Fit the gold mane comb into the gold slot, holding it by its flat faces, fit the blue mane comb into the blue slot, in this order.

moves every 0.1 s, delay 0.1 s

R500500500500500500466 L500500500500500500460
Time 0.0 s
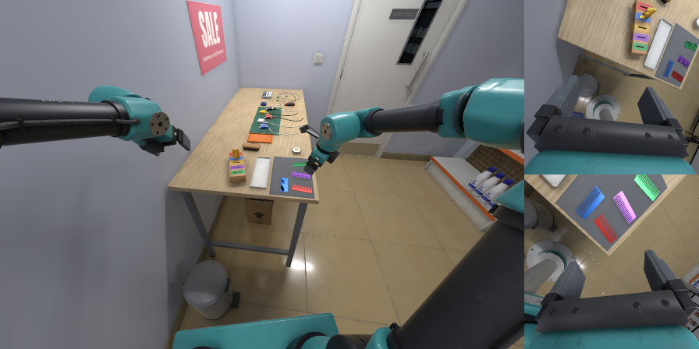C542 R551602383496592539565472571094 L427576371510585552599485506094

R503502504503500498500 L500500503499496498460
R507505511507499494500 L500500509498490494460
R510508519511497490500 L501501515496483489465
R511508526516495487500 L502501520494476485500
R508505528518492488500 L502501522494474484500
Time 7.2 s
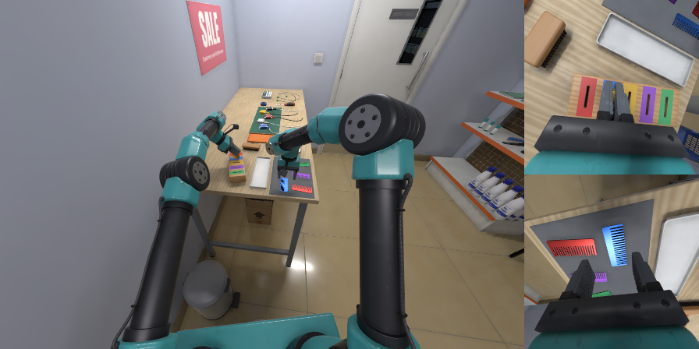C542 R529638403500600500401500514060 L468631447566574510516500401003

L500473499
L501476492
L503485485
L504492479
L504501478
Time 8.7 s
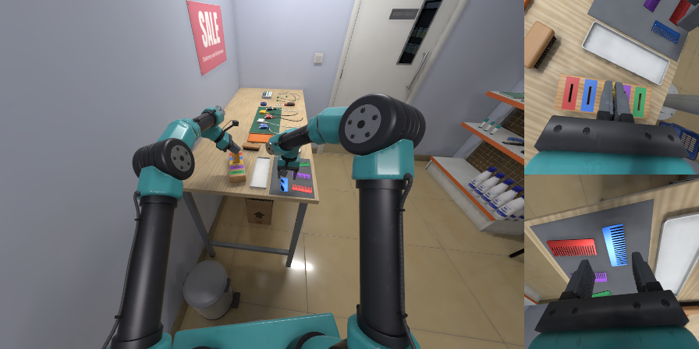C542 R529638403500600500401500514060 L469625437566574510516500401003

L500506500
L500505500
L500505500
L500506500
L500506500
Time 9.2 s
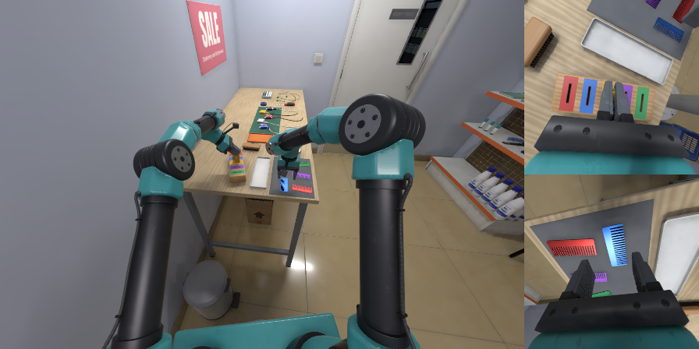C542 R529638403500600500401500514060 L469628437566574511516500401003

L500506500
L500506500
L500506500
L500505500
L500505500
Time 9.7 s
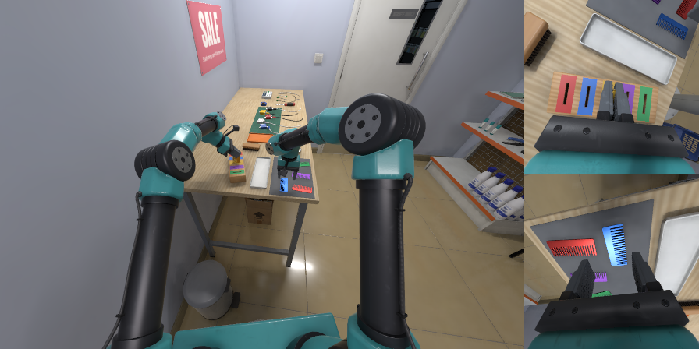C542 R529638403500600500401500514060 L469631437566574510515500401003

L500506500
L500506500
L500506500
L500504500
hold
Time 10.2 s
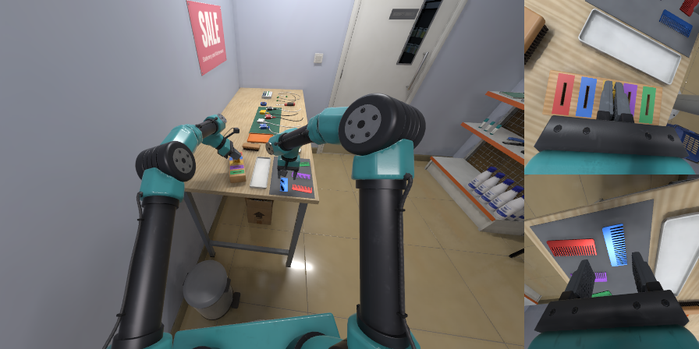C542 R529638403500600500401500514060 L469634437566574511516500401003

hold
L500502500500500500517
hold
hold
hold
hold
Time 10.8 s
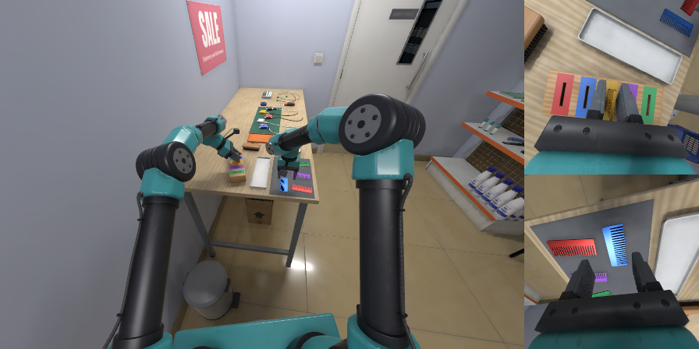C542 R529638403500600500401500514060 L469634437566574511516500401020

hold
R500502502500500500492 L497491500
R500505505 L495482499
R500508508 L493474499
R500509510 L492469498500499499500
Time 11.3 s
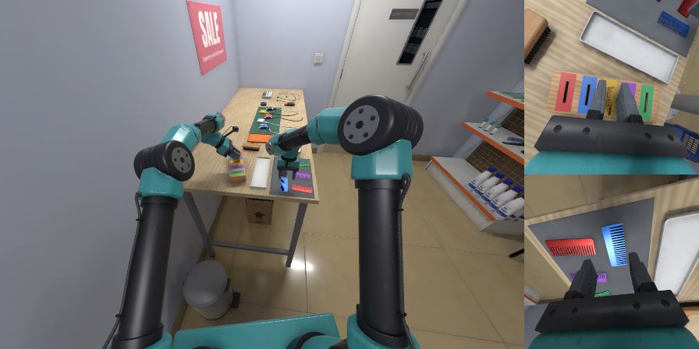C542 R529639405500600500401500514052 L468629437566574510516500401020

R499509510 L497469492499496497500
R499510510 L505473485498492494500
R500509510 L513483480496488491500
R500510509 L519492478496487490500
R499510509501501499500 L522496478496486490500
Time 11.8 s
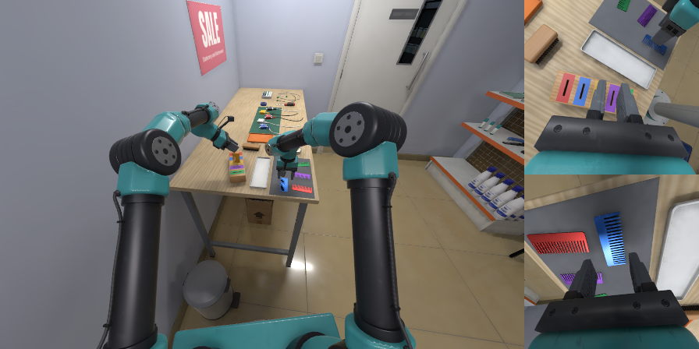C542 R529645410500600500401500514052 L470616430572567518529494405020

R499510507 L522496479496486490500
R499509505 L522496478496486490500
R500507503 L522496478496487490500
R500507501 L521496478496487490500
R500508500 L521497479496487490500
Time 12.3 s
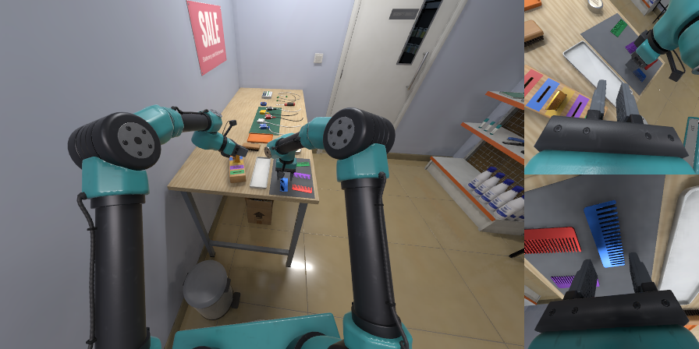C542 R528649413501600501401501515052 L482614418577555533550479416020

R500506500 L516497484496489492500
R500504500 L511498489497493495500
L506499494499497498500
hold
hold
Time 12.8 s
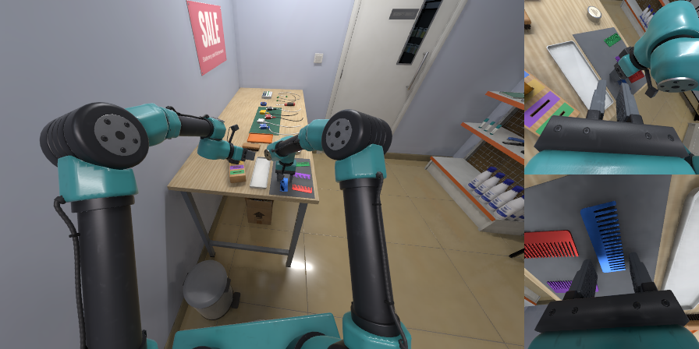C542 R528652413501600501401501515052 L489613411577549542559470425020

hold
R500501500
R500503500
R500505500
R500506500
R500506500
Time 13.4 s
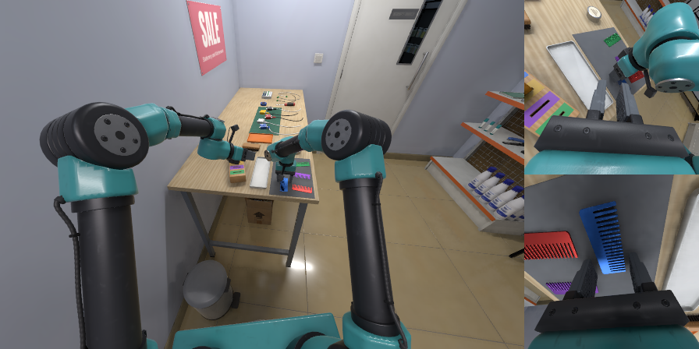C542 R528653413501600501401500515052 L489613411577549541559470425020

R500500500
hold
hold
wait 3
R500500500500500500460
R501500500500500500460
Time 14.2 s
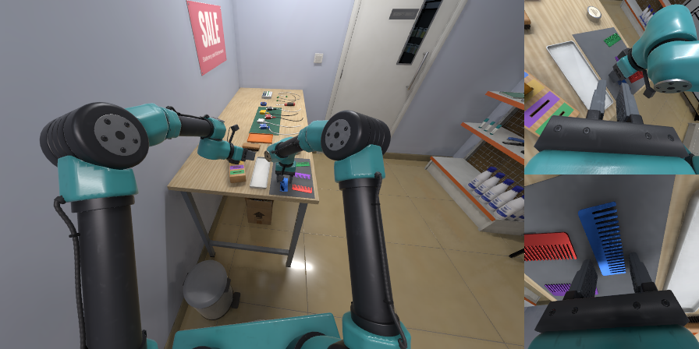C542 R528653413501600501401500515052 L489613411577549541559470425020

R501501500500500500460
R500501500500500500460
hold
hold
R500492500 L501501499500499499512
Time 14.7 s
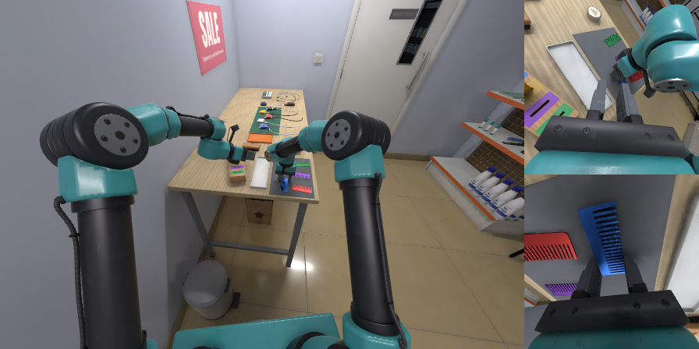C542 R528653413500600501401500515037 L489613411577549541559470425020

R500483500 L503502497499498498500
R500476500499504503500 L505502495499497498500
R500476499498508506500 L506503494499496497500
R500483499498512508500 L506503493498495496500
R499492498498514510500 L505503494498495497500
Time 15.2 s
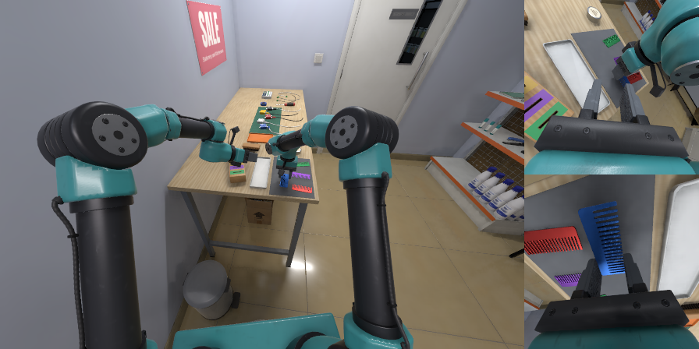C542 R528644413495600500403495523037 L491614409577546545562466429032

R500497498497515511500 L506503494499496497500
R500497498497515511500 L506503494499496497500
R500497499497515510500 L506503494498496496500
R500497499498515510500 L506502494498496496500
R500497499498515511500 L505504494498496497500
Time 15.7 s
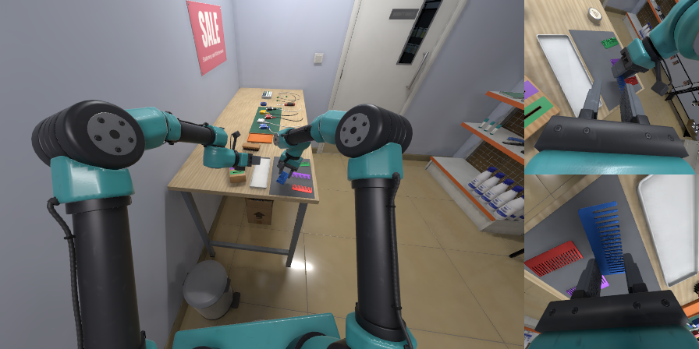C542 R528642412475597499416478550037 L494616406576542550565460436032

R500497498497515511500 L506503494499496497500
R500497499497516511500 L507503493499496496500
R500496499497515511500 L506503493498496496500
R500496499497515511500 L506503494498496496500
R500497499498515511500 L506503494499496497500
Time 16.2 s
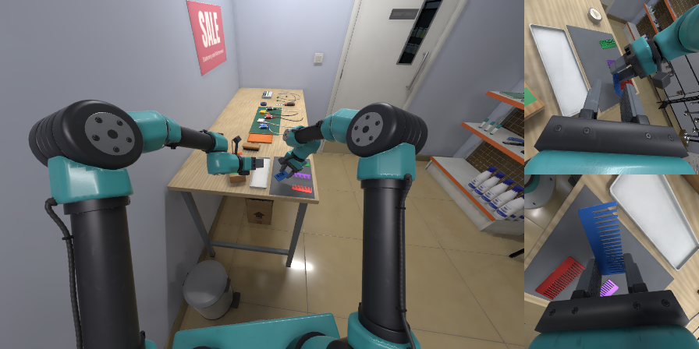C542 R528640411456589505440466573037 L498617402574539554567454442032

R501497499498515510500 L505503494499496497500
R501496499497515510500 L506503493498496496500
R500496500497515511500 L506503494498496496500
R501496500497515511500 L506503494499496497500
R500496499498515511500 L506504494499496497500
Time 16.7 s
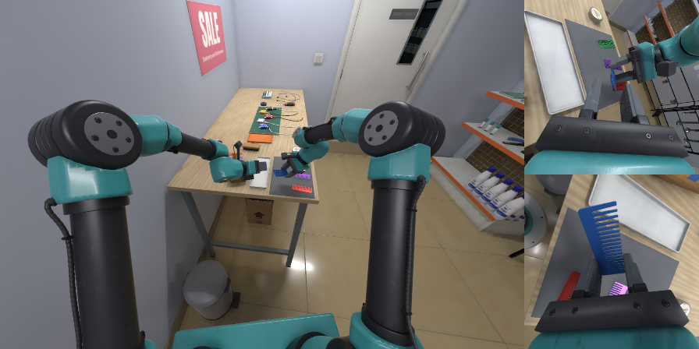C542 R528638411442580516471461587037 L501619399572536559568448449032

R498495499498515511500 L506504493499496496500
R497492500497515510500 L506503494498496496500
R495490500497515510500 L505503494498495497500
R493489500498515511500 L506503493499496497500
R492489500498515511500 L505503494499496496500
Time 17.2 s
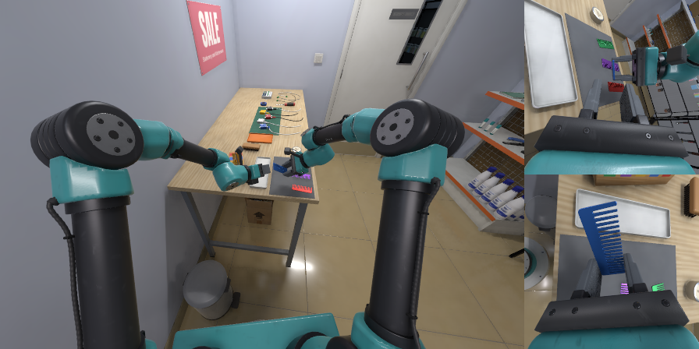C542 R527634411434568531505463593037 L504621395569534564569442456032

R494491499498512508500 L504502495499497497500
R496494500498508505500 L502501497499498498500
R498497500499504503500
L501501500
hold
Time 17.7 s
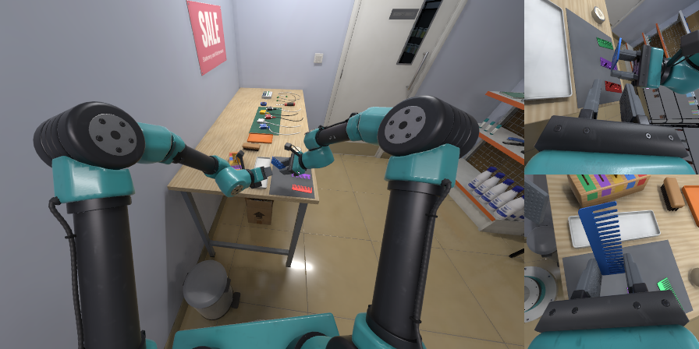C542 R524630411432561540524467591037 L506622394567532567568439460032

L500500500
L501499502500500500492
L506497510
L511496520500499501500
L513497525
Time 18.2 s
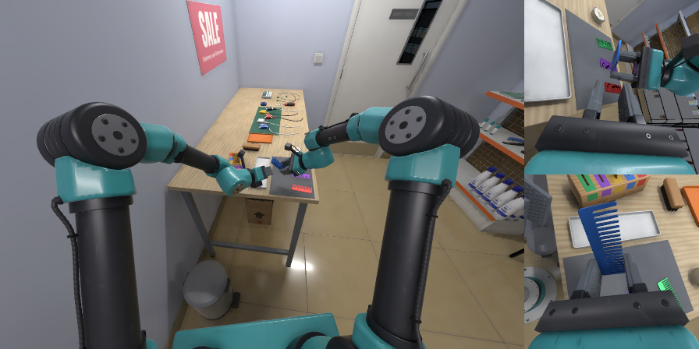C542 R524630411432561540524467591037 L508621397567532567568439460024

L513498526
L512498526
L513498525
L510498520
L506499513
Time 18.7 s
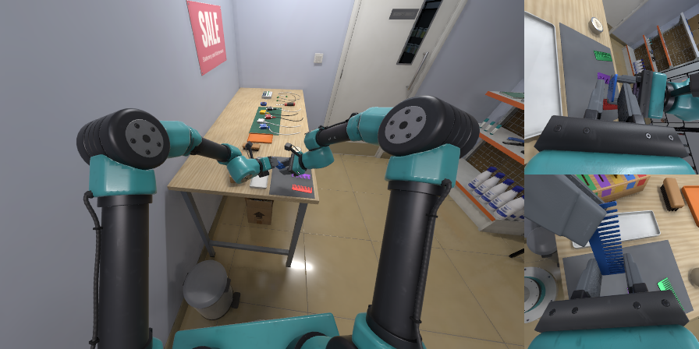C542 R524630411432561540524467591037 L515620410567532567569439461024

L503499507
hold
hold
L500500500
L500500500500500500476
hold
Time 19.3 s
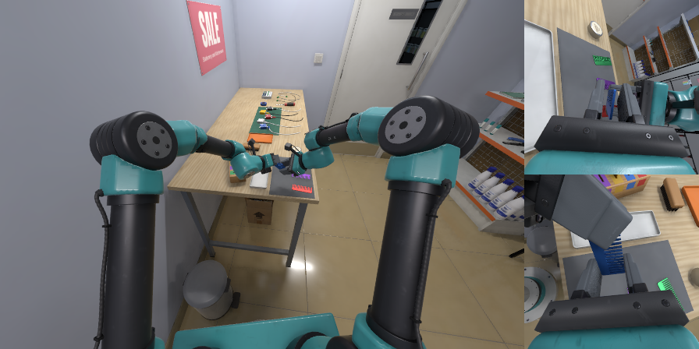C542 R524630411432561540524467591037 L516619413567532567569439461024

L500500500
hold
hold
hold
hold
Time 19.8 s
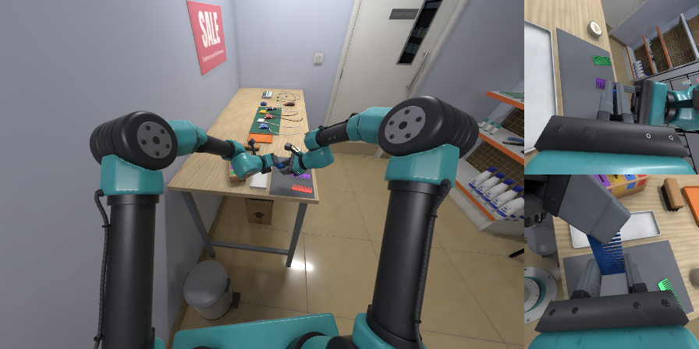C542 R524631411432561540524467591037 L516619413567532567569439460003

hold
R500499500500500500521
hold
hold
hold
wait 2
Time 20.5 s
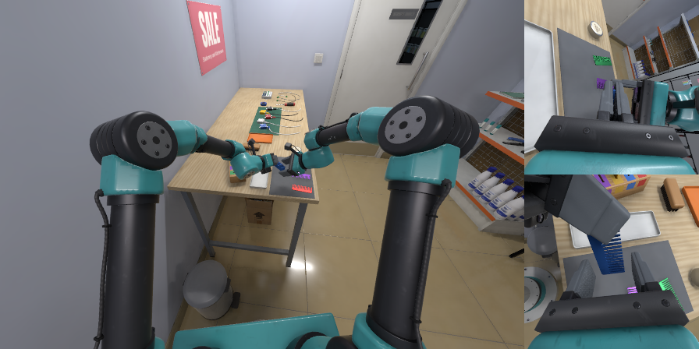C542 R524630411432561540524467591058 L516619413567532567569439461003

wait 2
R508498497 L494494499
R517496494 L488489500501501500500
R525494491 L483489506502505503500
R528495490 L480492514502508506500
R530495487499500498500 L478494519503510508500
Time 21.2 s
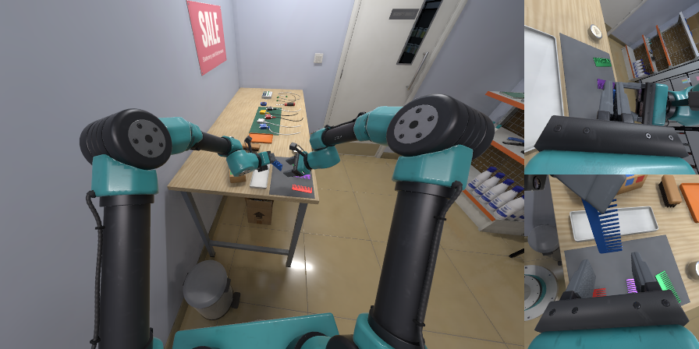C542 R532628408432561540524467591058 L510616415569533564568442456003

R533496483498500497500 L477498523504511509500
R533497480498500496500 L478501524504512510500
R535499478497500494500 L477501526504513511500
R536499476496500494500 L476501527504514511500
R536499475496499494500 L476502527504514510500
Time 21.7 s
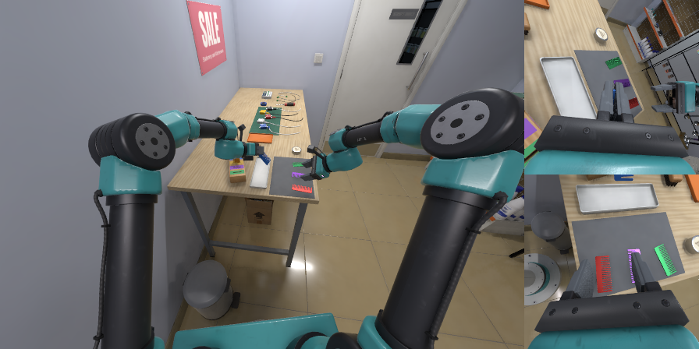C542 R551627397437568537522469593058 L498615428576542550565458436003

R534499477497499494500 L476502527505514511500
R526499483497500495500 L475502528505514511500
R516500489 L476502527505514511500
R506500496499500499500 L475502526505514511500
R502500499 L476502523505514510500
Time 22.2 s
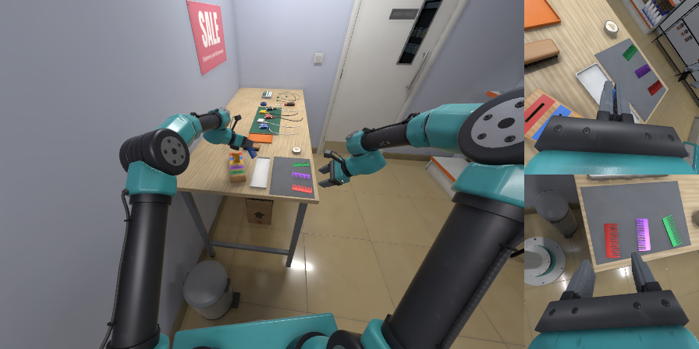C542 R564626388442574534519472594058 L484616442577555533551477417003

L478504517504514510500
L480504511504514511500
L482504503505514511500
L484505498505515510500
L484506496504515510500
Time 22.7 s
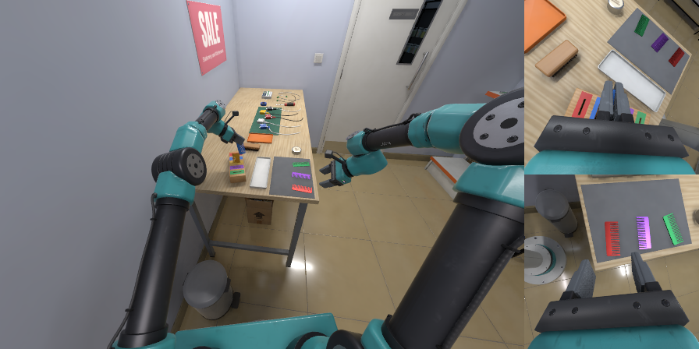C542 R564626388442574534519472594058 L473617448571568518530494405003

L487509497503512509500
L493511498502507506500
L498511499501503503500
L499506500
hold
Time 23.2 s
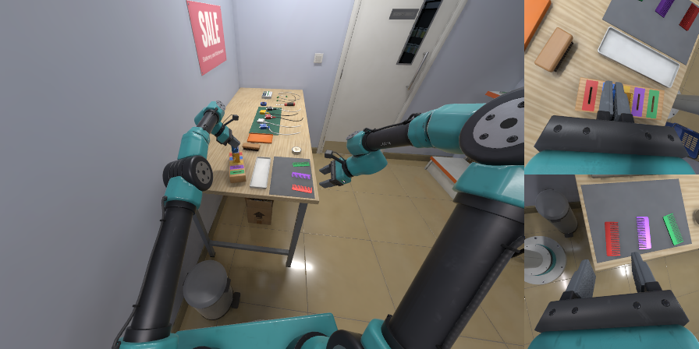C542 R564626388442574534519472594058 L468622447565575511516500401003

hold
hold
hold
L501503499
L501505499
L500506499
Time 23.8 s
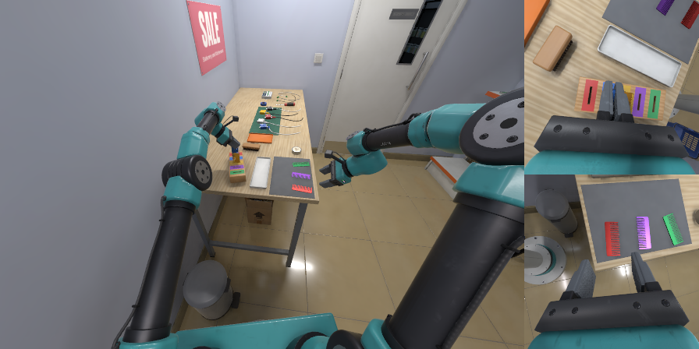C542 R564626388442574534519472594058 L468624447565575511516500401003

L500506500
L500506500
L500506500
L499505500
L500505500
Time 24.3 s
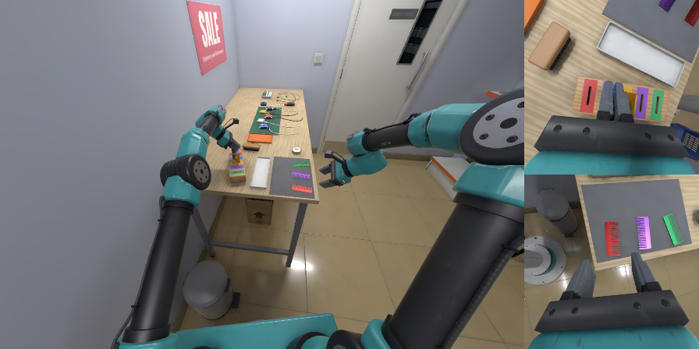C542 R564626388442574534519472594058 L468627447565575511516500401003

L500506500
L500506500
L499506500
L500506500
L500506500
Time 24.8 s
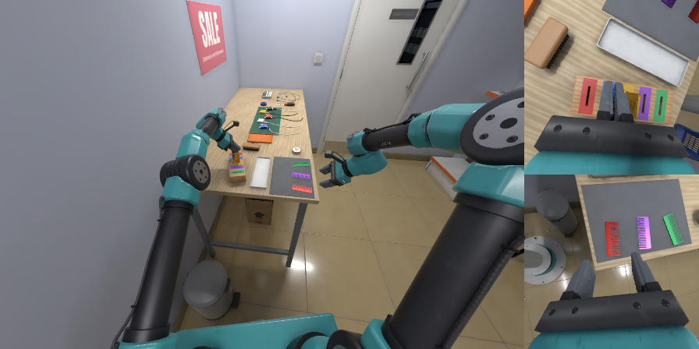C542 R564626388442574534519472594058 L468630447565575511516500401003

L500505500
L500505500
L500506500
L500506500
L500505500
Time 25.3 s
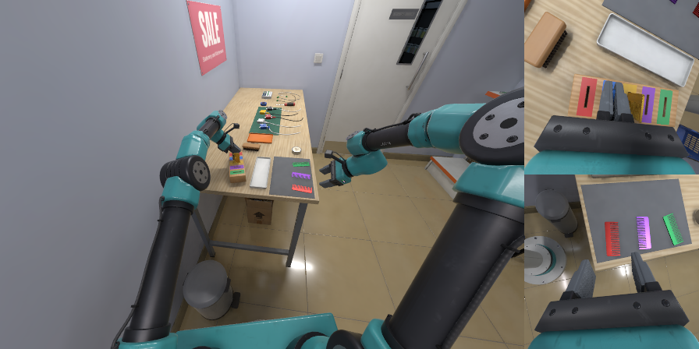C542 R564626388442574534519472594058 L468633447565575511516500401003

L500503500
hold
hold
L500500500
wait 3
L500500500500500500517
hold
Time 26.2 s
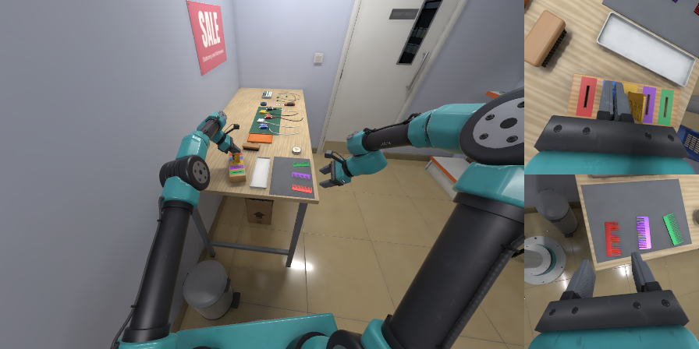C542 R564626388442574534519472594058 L468633447565575511516500401003

hold
hold
hold
hold
L498493500
L495485500
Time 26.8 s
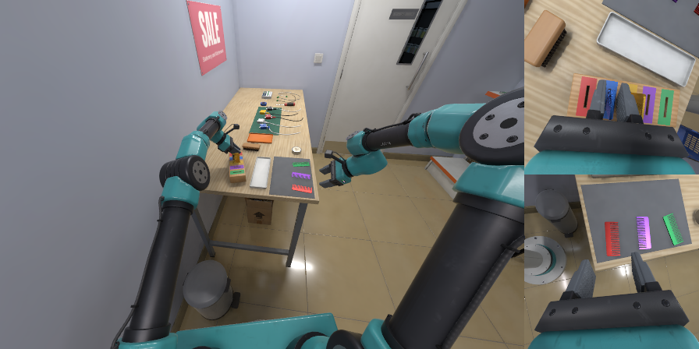C542 R564626388442574534519472594058 L468633447565575511516500401020

L493476499
L491471497
L490472493502499501500
L488476488504496503500
L489480483505495505500
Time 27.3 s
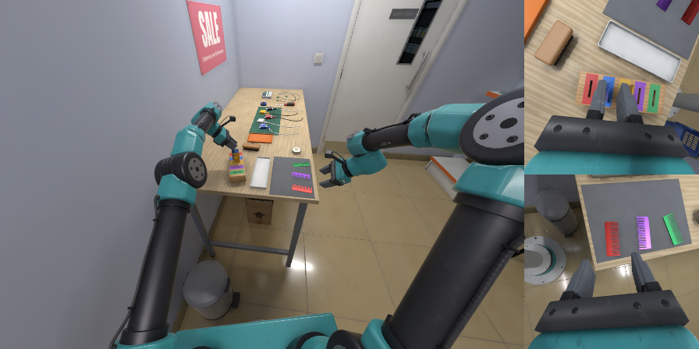C542 R564626388442574534519472594058 L463620445564576513518503402020

L492485480506494506500
L496488477507493507500
L497488473508492509500
L496488470509490510500
L496489471509491509500
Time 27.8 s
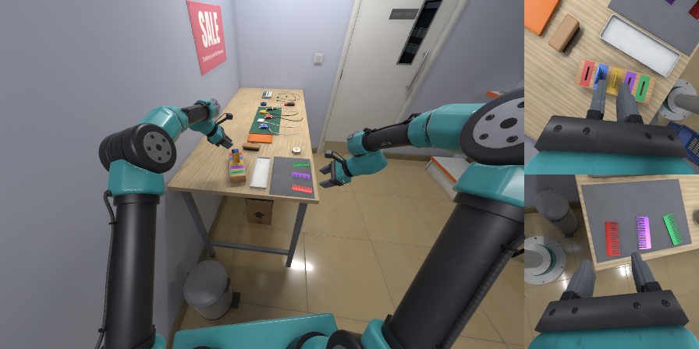C542 R564626388442574534519472594058 L460612433551580532529519406020

L497491476507493507500
L498496485504496504500
L500498494
hold
L500500500
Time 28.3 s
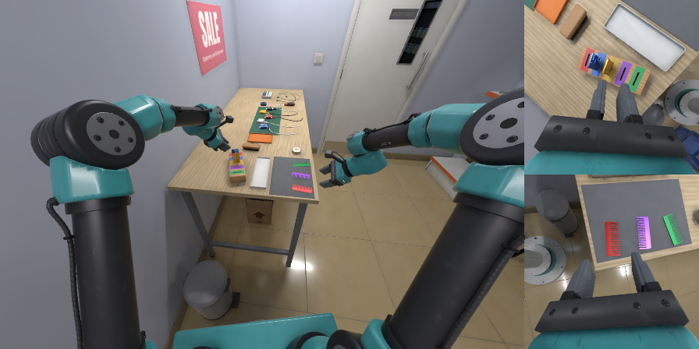C542 R564626388442574534519472594058 L458609424541580543535530411020

hold
hold
hold
hold
hold
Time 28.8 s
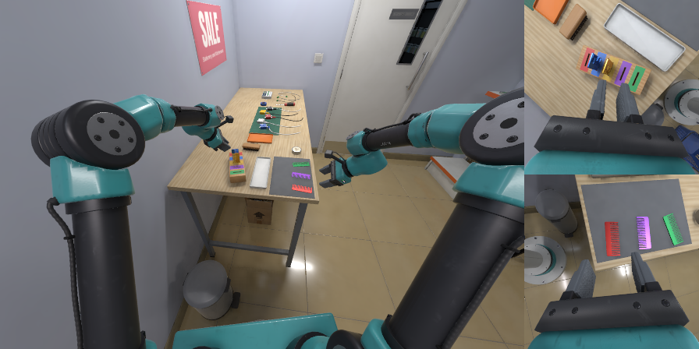C542 R564626388442574534519472594058 L458609424541581543535530411020

hold
hold
hold
hold
hold
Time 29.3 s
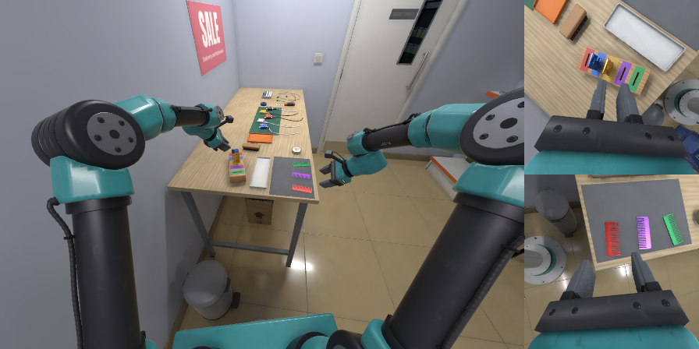C542 R564626388442574534519472594058 L458609424541581543535529411020

done
